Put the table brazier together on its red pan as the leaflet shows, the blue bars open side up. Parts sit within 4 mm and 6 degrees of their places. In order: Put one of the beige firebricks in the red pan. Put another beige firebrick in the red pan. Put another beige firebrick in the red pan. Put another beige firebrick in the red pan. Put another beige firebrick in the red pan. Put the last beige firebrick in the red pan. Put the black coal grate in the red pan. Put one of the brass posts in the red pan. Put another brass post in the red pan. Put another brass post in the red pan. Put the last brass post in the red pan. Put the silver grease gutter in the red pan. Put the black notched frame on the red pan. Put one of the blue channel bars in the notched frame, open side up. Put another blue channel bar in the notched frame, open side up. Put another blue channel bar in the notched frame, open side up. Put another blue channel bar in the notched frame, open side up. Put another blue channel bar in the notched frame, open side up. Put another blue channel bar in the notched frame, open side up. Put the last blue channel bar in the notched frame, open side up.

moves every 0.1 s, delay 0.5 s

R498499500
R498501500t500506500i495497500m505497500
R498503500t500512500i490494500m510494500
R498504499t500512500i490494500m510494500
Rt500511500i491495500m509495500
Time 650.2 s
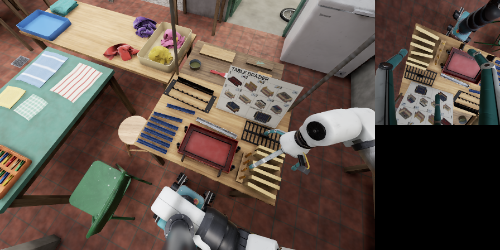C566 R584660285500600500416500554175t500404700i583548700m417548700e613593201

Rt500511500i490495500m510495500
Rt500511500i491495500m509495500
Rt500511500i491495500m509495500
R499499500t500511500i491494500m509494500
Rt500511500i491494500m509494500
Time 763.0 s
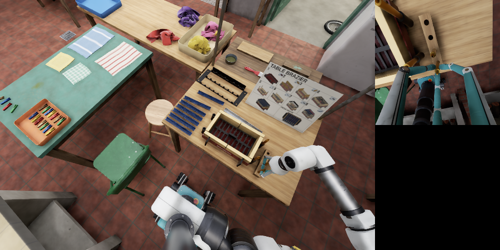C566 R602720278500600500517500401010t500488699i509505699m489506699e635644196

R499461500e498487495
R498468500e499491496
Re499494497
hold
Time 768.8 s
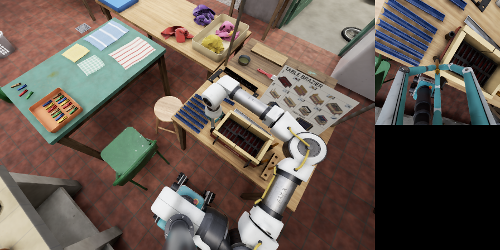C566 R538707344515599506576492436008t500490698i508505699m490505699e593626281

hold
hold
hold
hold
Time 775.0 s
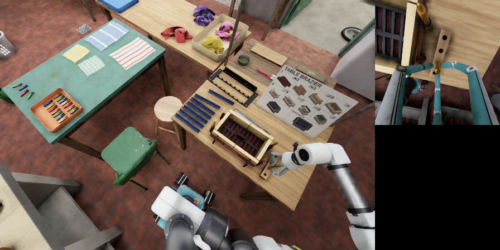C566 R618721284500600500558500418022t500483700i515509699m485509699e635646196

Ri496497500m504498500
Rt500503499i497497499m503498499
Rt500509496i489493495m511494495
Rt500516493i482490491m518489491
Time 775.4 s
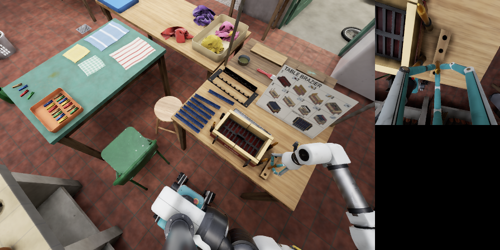C566 R618721284500600500558500418012t500489700i511507699m488507699e635646196

Rt500517493i480488490m520488491
R498492499t500515494
R498481499
R498464500
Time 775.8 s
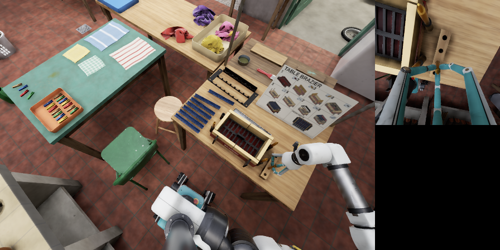C566 R618720284500600500558500418009t500490699i510506700m489506699e635646196

R498447500e497484499
R496434502e497478505
R494427506e497476512
R488428515499499501500e497474522
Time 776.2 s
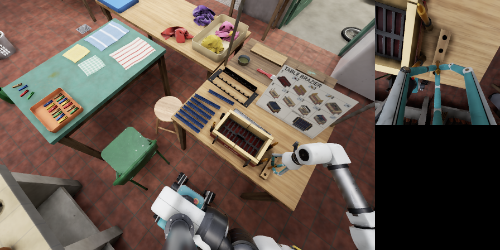C566 R618719283500600500558500418008t500491699i509506699m490506699e635646196

R480433528498498501500e495469539
R472443540498496501500
R466453549497496501500
R462464555497495501500
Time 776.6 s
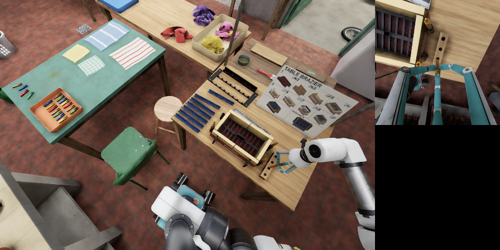C566 R617700284500600501558500418008t500491699i509506699m490506699e634639197

R459472559497495501500
R458479561497495501500e477480568
R457485563498495501500e473483567
R456490563498495501500
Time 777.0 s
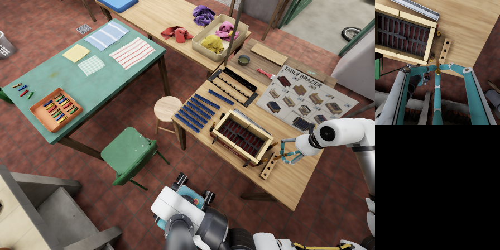C566 R610681295499600499560499420008t500491699i509506699m490506699e632629213

R456495564498495501500
R456499564497495501500
R456503564497494501500
R456507563498494500500
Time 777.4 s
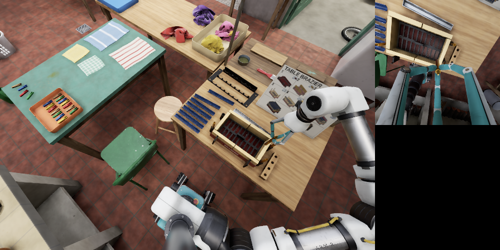C566 R598673314498600494565497424008t500491699i509506699m490506699e625621235

R456511562498494500500
R458516561498495500500
R458521560498495501500
R460529557498495501500
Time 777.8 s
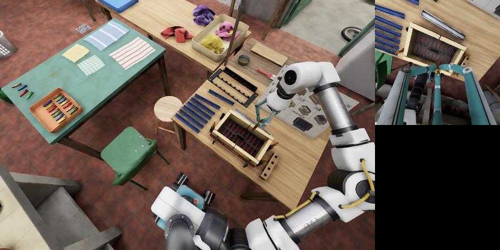C566 R584673334497599490569495428008t500491699i509506699m490506699e612619258

R463537553498496500500
R469544544499497500500
R478549531
R487549518501498500500
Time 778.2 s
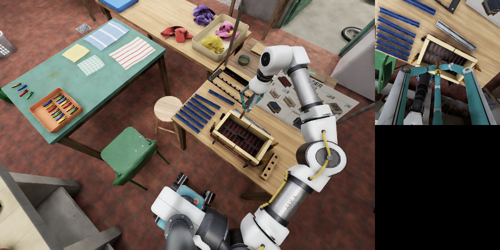C566 R571677354497599487573494432008t500491699i509506699m490506699e594623278

R494544508
R497533502
R498519499
hold
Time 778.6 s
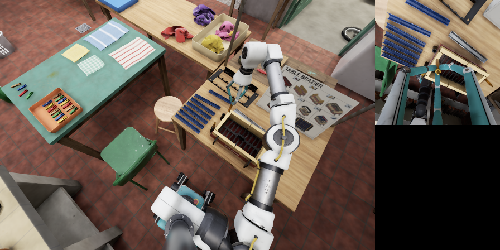C567 R562691369496599484576492436008t500491699i509506699m490506699e575633292

hold
Rt500514495i480489491
hold
hold
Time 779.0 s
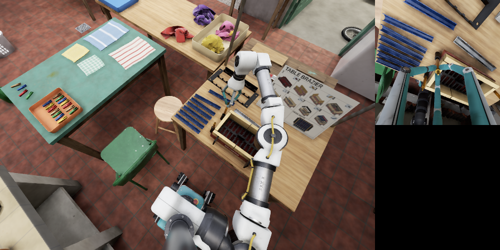C567 R560703371496599485577493437008t500491699i509506699m490506699e575639293

hold
hold
R499499498
hold
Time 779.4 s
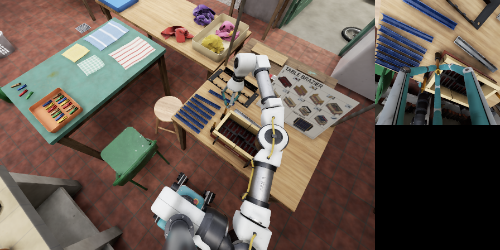C566 R560704371496599485577493437008t500491699i509506699m490506699e576639293

hold
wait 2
R497502499501500498500
R496506498502500497500
R496509496504500497500
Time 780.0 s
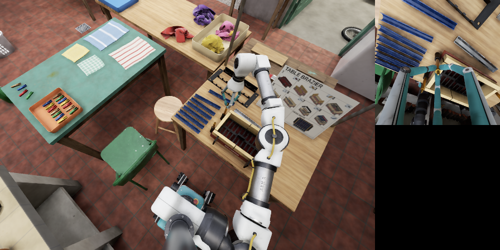C566 R560704371496599485577493437008t500491699i509506699m490506699e576639293

R496510493507500497500
R497511490509500498500e534493481
R496512488511500498500e536493480
R496515488510500498500
R496517490508500499500
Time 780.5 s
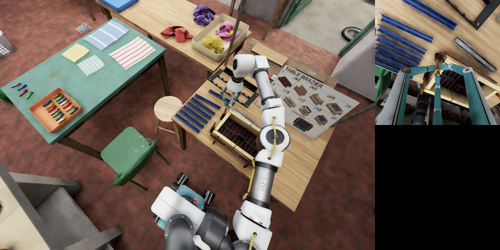C566 R560706371499599487577492437008t500491699i509506699m490506699e578639292

R496513494
hold
R498502499
R498500499
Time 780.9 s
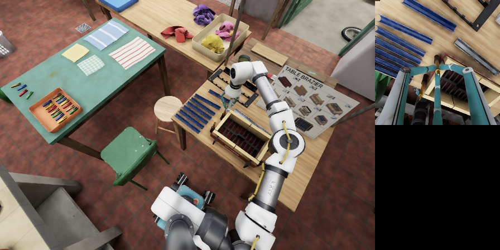C566 R559710368502600498577497436008t500491699i509506699m490506699e589636286

hold
hold
Rt500507498i490494496m510494496
Rt500501500i499500500m500500501
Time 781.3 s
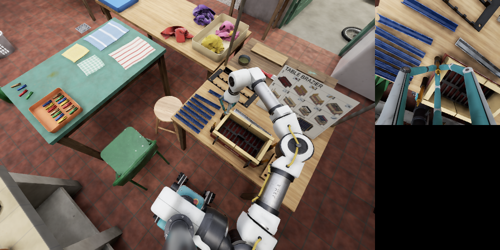C566 R559714367502600502577500436008t500491699i509506699m490506699e592637284

Rt500499500i501501500m499500500
Rt500499500i501501500m499501500
Rt500498499i501501499m498501499
Rt500498499i502501499
Rt500491500i507504500m493504500
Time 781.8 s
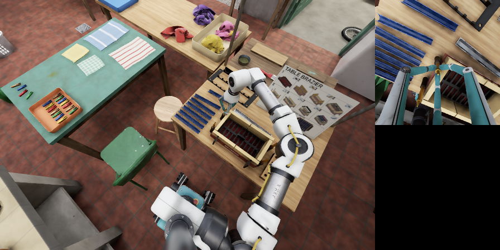C566 R559714367502600502577500436011t500490699i511507700m489507700e592637284

Rt500485501i512506501m488507501
Rt500482501i515508501m485508501
Rt500487500i511506500m489506500
Rt500493500
hold
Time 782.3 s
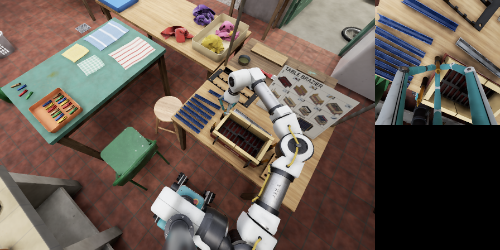C566 R559714367502600502577500436019t500485699i514509699m486509699e592637284

Ri501500500
hold
R501492499500502499500
R504480498500505499500
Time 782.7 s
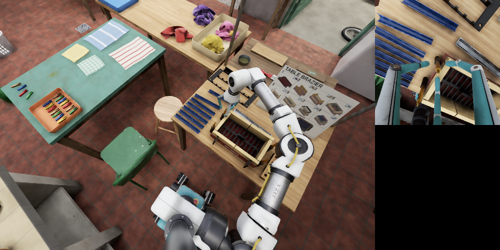C566 R559714367502600502577500436054t500467699i529517699m471517699e592637284

R513469497500514499500
R525465494499526500500
R536470491499537500500
R542478490499543500500
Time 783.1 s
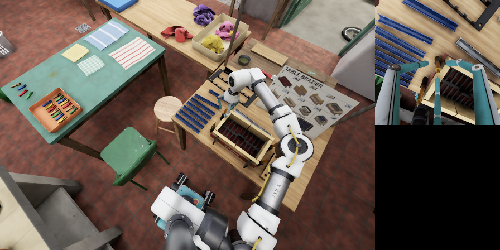C566 R559714367502600501577499436055t500466699i529517699m470517699e592637284

R544487489498545500500
R545495489498545500500
R545502490498545500500
R545507489499546500500
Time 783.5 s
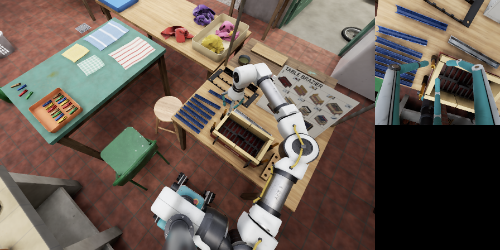C566 R568703365503600500554499416055t500466699i529517699m470517699e595632281

R545514489499546501500
R545521489499546501500
R544532489499544501500
R542543489499542501500
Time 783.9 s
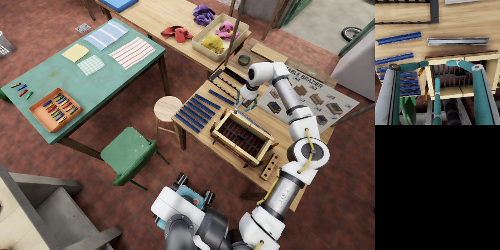C566 R581702362502600497513497401055t500466699i529517699m470517699e600631277

R536550491499536500500
R527554492499528500500
R517550495500518500500e506525500
R509544497500511500500
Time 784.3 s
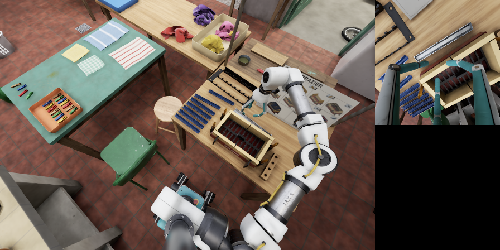C566 R595708359498600496463496407055t500466699i529517699m470517699e606635273

R503532498
R500519499
hold
R499502499
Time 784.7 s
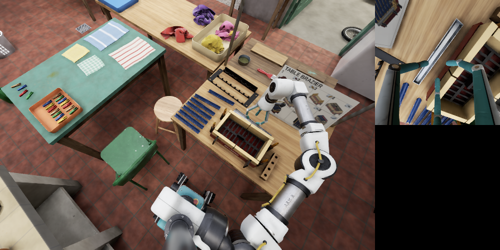C566 R605725357496600496433494426055t500466699i529517699m470517699e610644270

hold
hold
R498505500502500498500t500497500i502502500m498501500
R498511500504500496500
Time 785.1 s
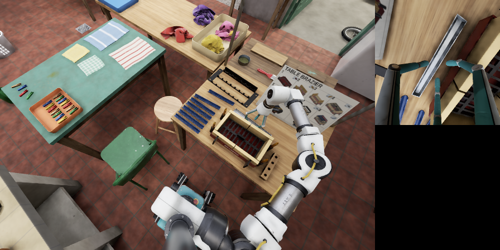C566 R606734356496600496430494429055t500466699i529517699m470517699e610647270

R498517500504500496500t500498500i502501500
R498518500
R498514500
hold
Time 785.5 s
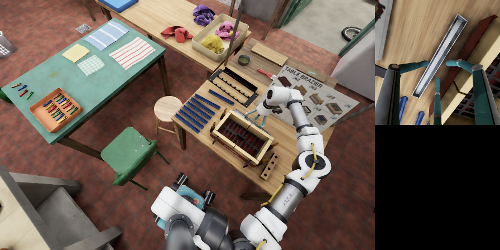C566 R606734356497600496430495429056t500465699i530517699m470517699e611648270

hold
hold
hold
Rt500505500i495497500m505497500
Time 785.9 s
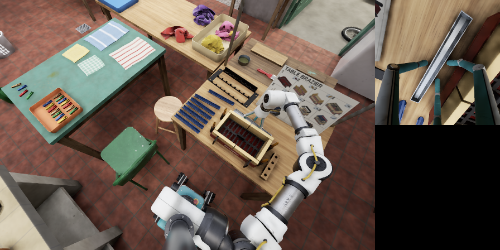C566 R606740357500600500430500429060t500463699i531518699m469518699e612649269

Rt500511500i490495500m510495500
Rt500512500i490494500m510494500
Rt500507500i495497500m505497500
Rt500503499i497497499m503497499
Rt500508497i490493496m510493496
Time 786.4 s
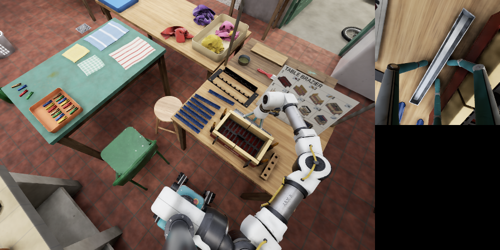C566 R606741357500600500430500429057t500465699i530518699m470518699e612650269

Rt500512495i485490494m515490494
Rt500513496i488491495m512491495
R499493500t500517496i491490497m509490497
R499483499i495489498m505490498
R499467500t500515497m505489498
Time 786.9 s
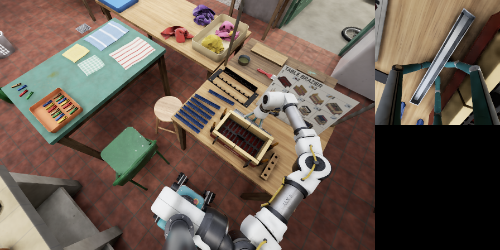C566 R606741357500600500430500429039t500472699i521514699m479514699e612650269

R498452499i495488498m505488498
R495442495
R489439488i496488497m504488497
R480444477500499500500
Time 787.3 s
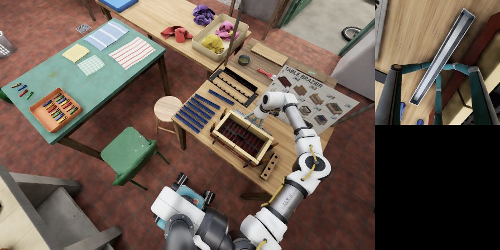C566 R606740357500600500430500429031t500473699i515513697m485513697e612649269

R470454466i497488497m503488497
R463464457499498501500
R458473451499498501500i498488498m502488498
R456479449498497501500i490492496m510492496e513481471
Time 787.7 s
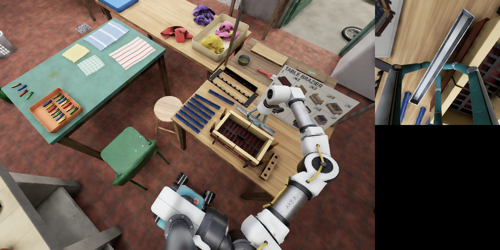C566 R606724356500600500430500429031t500472699i515511698m484511698e613641266

R455484448e512483472
R454488447499498501500e510485474
R454491447499498501500
R455494447498497501500
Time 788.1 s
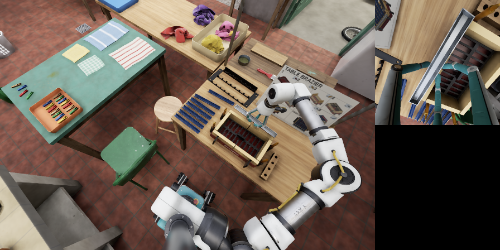C566 R595711344500600500431500428032t500471700i516511698m484511698e618632257

R455497448
R457499450
R461503455499498500500i494490497m506490497
R468506462499498500500
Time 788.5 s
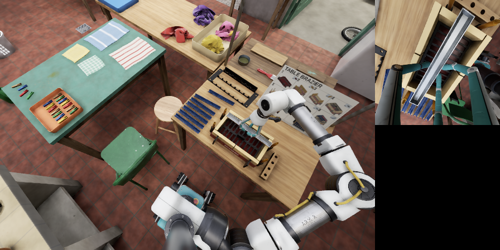C566 R581707327499600500433499426029t500472699i513512697m487512697e621627248

R475511471e503501495
R482511480e502503498
Re502502498
Ri494489497m506489497
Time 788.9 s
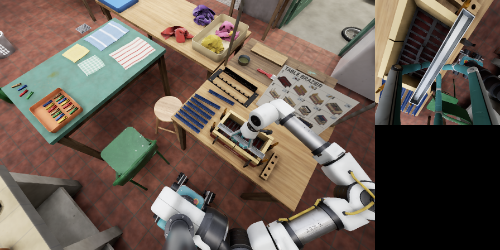C566 R567707311499600499435498424029t500472699i513512697m487512697e623625244

hold
hold
hold
hold
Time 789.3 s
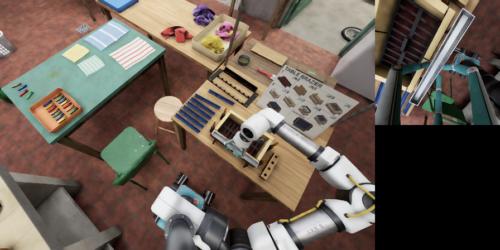C566 R561710304499600498436498423029t500472699i513512697m487512697e623625243

Ri495489497m505489497
hold
R499499501
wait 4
R497501499502500498500i496489497m504488497
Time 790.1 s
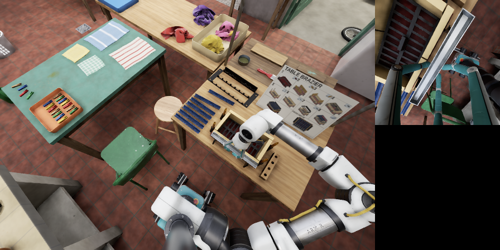C566 R561711304499600498436498423029t500472699i513511697m487511697e624625243

R496505499504499497500
R496511499504499497500i492492497m508492497
R497514499
R498511500501500499500
R499506500
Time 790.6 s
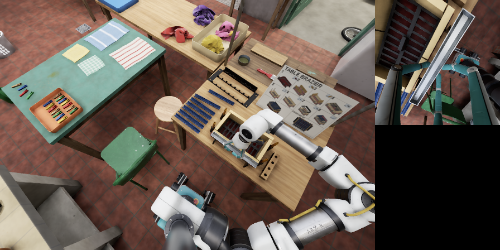C566 R561711304499600498436498423029t500472699i513511697m487511697e623625244

hold
hold
hold
Rt500512497i495493498m505493498
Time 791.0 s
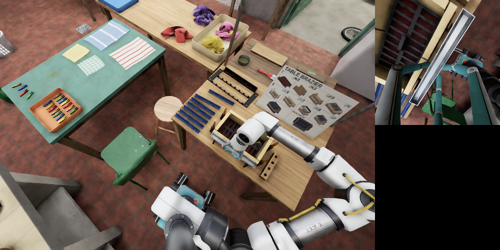C566 R561715304502600501436502423028t500472699i512512697m488512697e623626244

Rt500504499i498498499m502498499
Rt500499500i501500500m499500500
Rt500499500i501500500m499500500
Rt500498500i502500500m498500500
Rt500498500i503501500m497501500
Rt500495500i508503501m492503501
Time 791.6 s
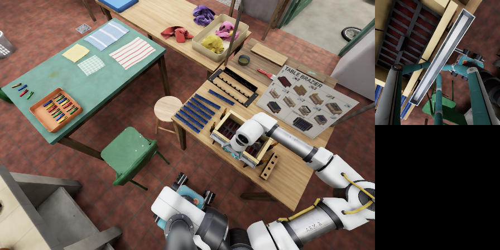C566 R561716304502600501436502423031t500471700i513513697m487513697e623626245

Rt500491500i515505502m486505502
Rt500494500i514504502m487504502
Rt500499500m491502501
R499498499i504501500m495501500
R499490499i502500500
R498479499
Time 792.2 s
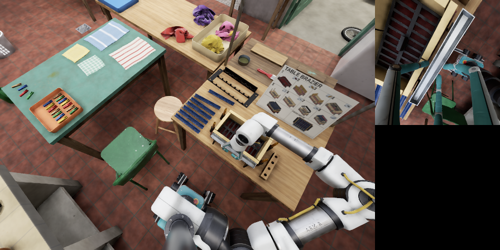C566 R561716304502600501436502423047t500464700i521516698m479516698e623626245

R498469500
R498464500
R498472500e498486492
R499483500e499491494
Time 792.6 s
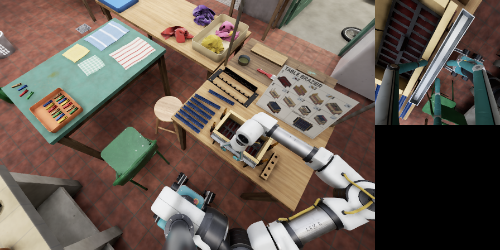C566 R561715304502600501436502423060t500463700i531518699m469519699e623626244

Re500497497
hold
hold
hold
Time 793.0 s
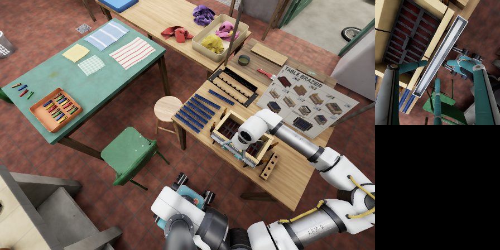C566 R561706304502600502436502423060t500463700i531518699m469519699e623622242

B503499504
B512498515
R499500500 B525497530
B538496544
